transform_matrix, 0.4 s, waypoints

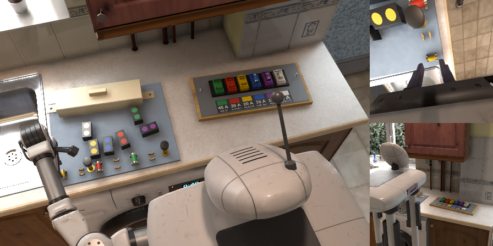R 577 446 65, 1 -1 -100, -100 7 -1, 38. Base. Camera -58 200 1252, 49 -14 -86, -30 -95 -1
matrix: -0.071 -0.997 0.007 0.577 -0.997 0.071 -0.008 0.446 0.007 -0.007 -1.000 0.065; gripper: 0.038
base: 0.000 0.000 0.000

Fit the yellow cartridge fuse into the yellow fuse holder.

matrix: -0.070 -0.997 0.011 0.574 -0.998 0.070 -0.002 0.443 0.001 -0.011 -1.000 0.033
